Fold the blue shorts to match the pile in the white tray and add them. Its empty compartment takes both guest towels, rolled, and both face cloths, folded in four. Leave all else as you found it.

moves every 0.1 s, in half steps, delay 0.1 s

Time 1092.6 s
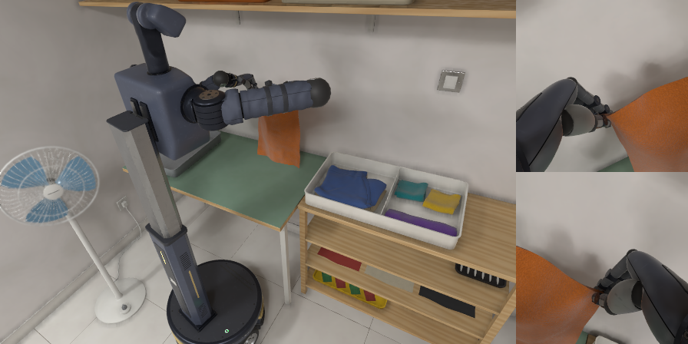C537 R525669611500587549545456578000t515537625i518550625m504549627r487547622l473549610e534612495 L479669641542588523450544426000t515457626i525447626m503451627r487453622l472451610e373673615

Re501552486
Re499554484
Re496552487 L500500500
Re495556488 Le500504494
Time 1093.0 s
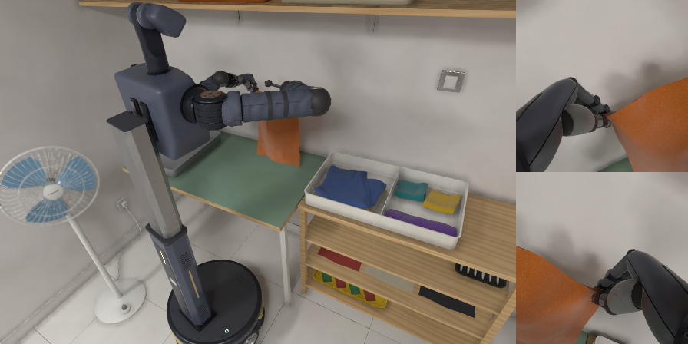C537 R525669611500587549545456578000t515537625i518550625m504549627r487547622l473549610e534623491 L479669641542588523450544426000t515457626i525447626m503451627r487453622l472451610e373673615

Re492556488
Re489558491
Re486558494
Re485556495
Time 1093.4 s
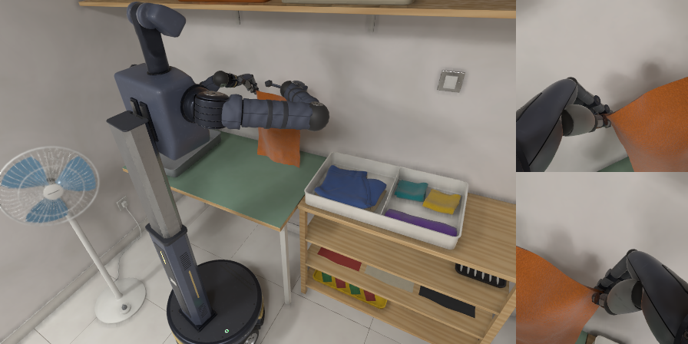C537 R526669611500587549545456578000t515537625i518550625m504549627r487547622l473549610e532632490 L479669641542588523450544426000t515457626i525447626m503451627r487453622l472451610e373673614

Re483554496
hold
hold
hold
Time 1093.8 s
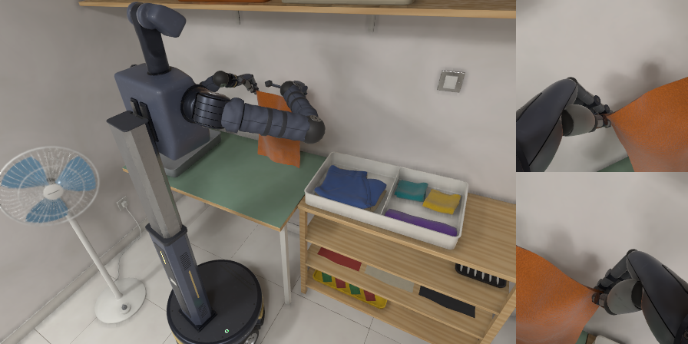C537 R525669611500587549545456578000t515537625i518550625m504549627r487547622l473549610e529642489 L479669641542588523450544426000t515457626i525447626m503451627r487453622l472451610e373673614

hold
hold
hold
hold
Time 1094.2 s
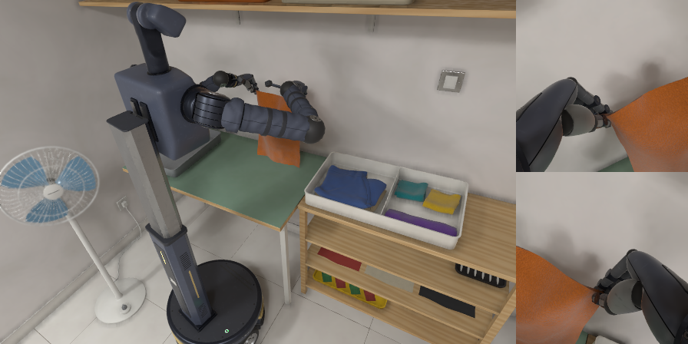C537 R525669611500587549545456578000t515537625i518550625m504549627r487547622l473549610e529642489 L479669641542588523450544426000t515457626i525447626m503451627r487453622l472451610e373673614

hold
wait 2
R501510499501502499500 L497512500
R502524496501504499500 L496526498499498499500
R500536492501506499500 L493536495499496496500
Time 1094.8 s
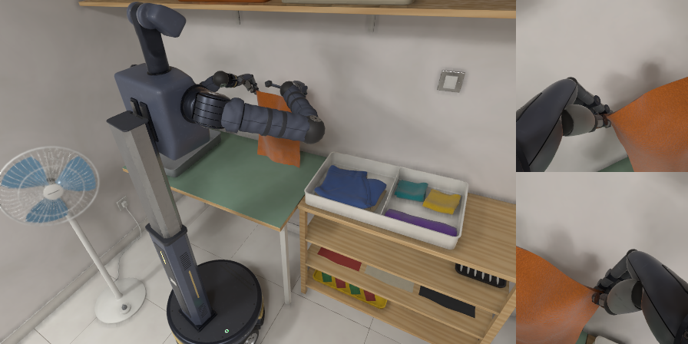C537 R526670611501587550545456577000t515537625i518550625m504549627r487547622l473549610e529643489 L479670641542588523450544426000t515457626i525447626m503451627r487453622l472451610e373674614

R500540489501506499500 L493540493500496494500
R496542484501504499500 L489542485
R491540478 L485540481501500499500
R484538471501500499500 L481538474
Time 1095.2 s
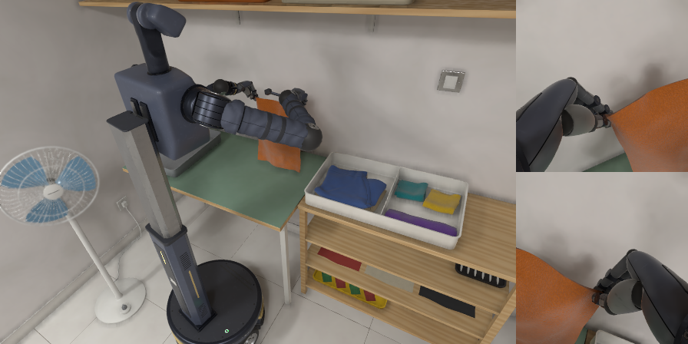C537 R526678609503586550548454575000t515537625i518550625m504549627r487547622l473549610e527649487 L477678639544586524452545425000t515457626i525447626m503451627r487453622l472451610e369678609

R480536467503500497500 L479536468501500499500
R480534467 L477534466
R482534468 L479534468501500499500e471510478
R481536471501500499500 L481534471
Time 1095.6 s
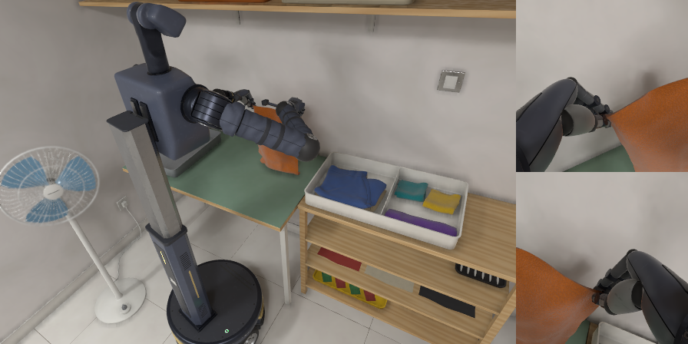C537 R521687602505586552547453574000t515537625i518550625m504549627r487547622l473549610e523656478 L472687632545586525453546425000t515457626i525447626m503451627r487453622l472451610e361682602

R481536471 L481536471501498499500
R481536471 L481536471
R483536470501500499500 L481536471503500500500
R481536471 L481536471
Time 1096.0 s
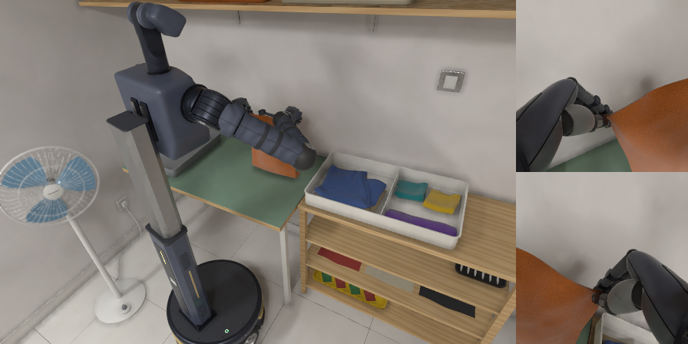C537 R517695595505585552547452574000t515537625i518550625m504549627r487547622l473549610e519661472 L468695626545585526454548425000t515457626i525447626m503451627r487453622l472451610e355685596

R483536472 L481536471
R483538472 L483536472501500499500
R483538472503500500500 L484538474e477504478
R484538474 L484538474
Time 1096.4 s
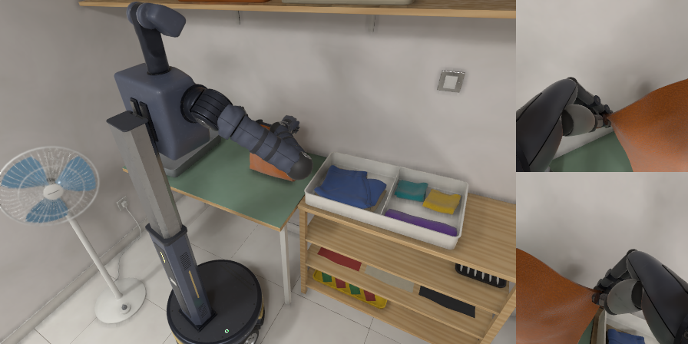C537 R514702590505585553547451574000t515537625i518550625m504549627r487547622l473549610e516664468 L465702621546585527453549426000t515457626i525447626m503451627r487453622l472451610e351686591

R484538477501500499500e483516478 L484538474501500499500
R487532480 L487530480
R492522486 L491520487
L497510494
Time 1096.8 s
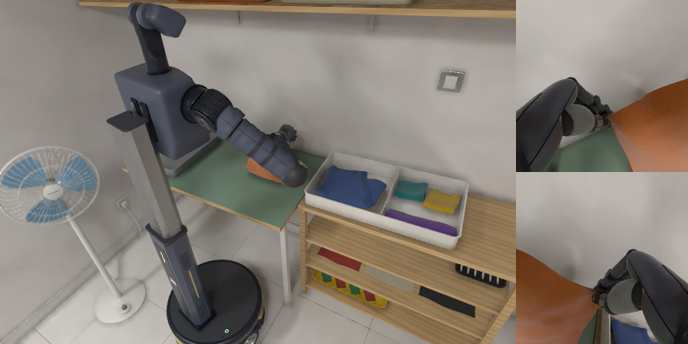C537 R511710584506584554547450573000t515537625i518550625m504549627r487547622l473549610e511668462 L462710615546584528454550427000t515457626i525447626m503451627r487453622l472451610e346687586

hold
R499500501 L500500500
hold
hold
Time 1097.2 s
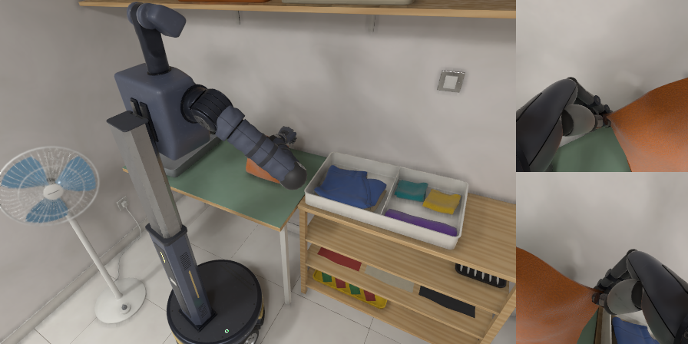C537 R510711584506584554547450573000t515537625i518550625m504549627r487547622l473549610e511668462 L461711615546584528454550427000t515457626i525447626m503451627r487453622l472451610e346687586

hold
hold
hold
hold
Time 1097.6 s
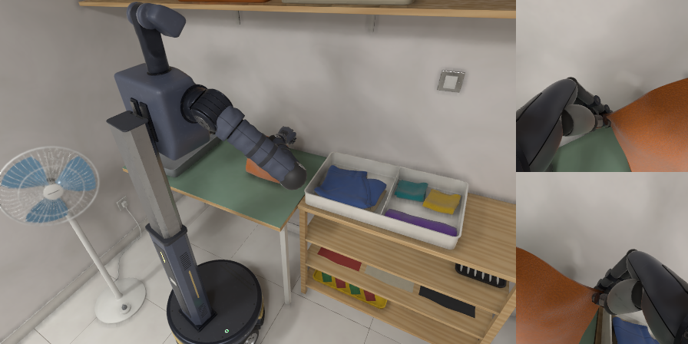C537 R510711584506584554547450573000t515537625i518550625m504549627r487547622l473549610e511669462 L461711615546584528454550427000t515457626i525447626m503451627r487453622l472451610e346687586

hold
hold
hold
hold
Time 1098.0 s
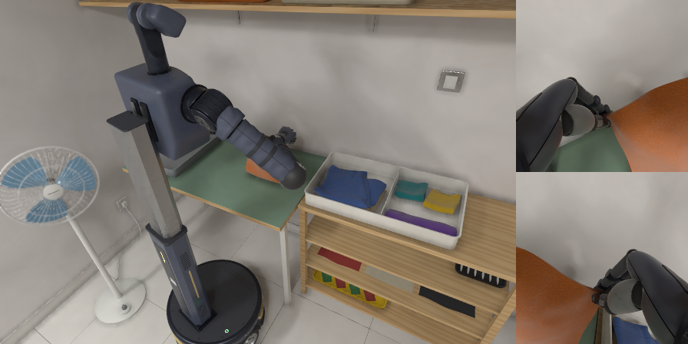C537 R510711584506584554547450573000t515537625i518550625m504549627r487547622l473549610e511669462 L461711615546584528454550427000t515457626i525447626m503451627r487453622l472451610e346687586

hold
hold
hold
hold
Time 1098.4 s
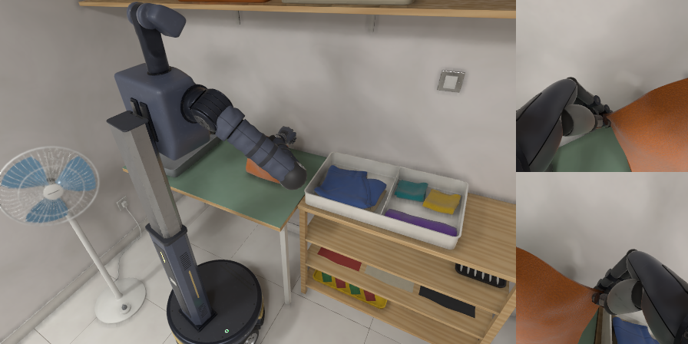C537 R510711584506584554547450573000t515537625i518550625m504549627r487547622l473549610e511669462 L461711615546584528454550427000t515457626i525447626m503451627r487453622l472451610e346687586

hold
hold
hold
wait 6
R500498500e504506499 Le501510504
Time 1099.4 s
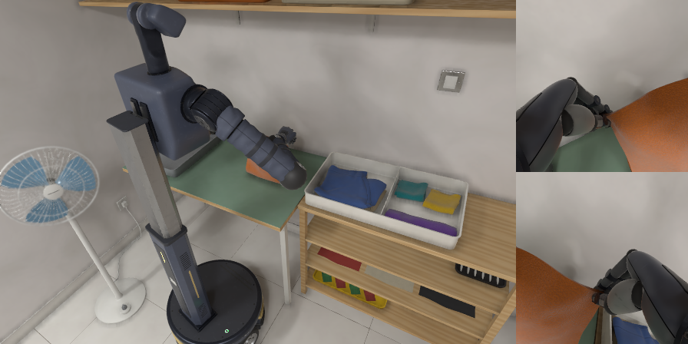C537 R510711584506584554547450573000t515537625i518550625m504549627r487547622l473549610e511669462 L461711615546584528454550427000t515457626i525447626m503451627r487453622l472451610e346687586

Re510510499 L500498500e501518507
Re513512499 Le502524509
Re513514499 Le502526509
Re514516498 Le504530510
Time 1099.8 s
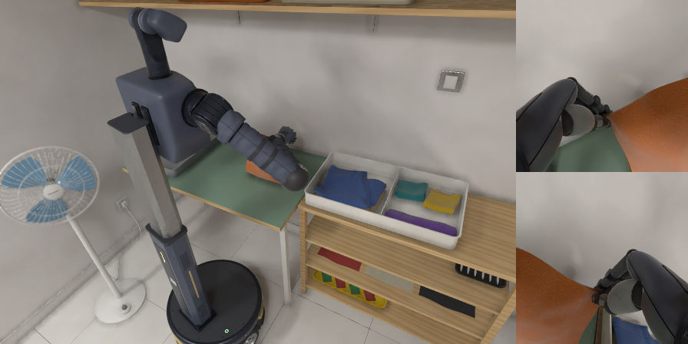C537 R510711584506584554547450573000t515537625i518550625m504549627r487547622l473549610e513670462 L461711615546584528454550427000t515457626i525447626m503451627r487453622l472451610e347691587

Re516518499 Le505534512
Re516520499 Le507538513
R500498500e516522499 Le509538513
Re514522501 Le509538513
